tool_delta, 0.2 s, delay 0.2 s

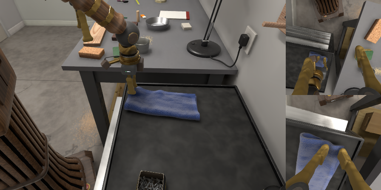R -48 435 514, 1 100 0, 10 -1 99, 24. L -196 236 570, 0 100 0, -39 0 92, 100. Camera 1353, -1 68 73, 100 2 0

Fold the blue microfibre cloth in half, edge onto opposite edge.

R494508482500500500512 L500500500500500500500
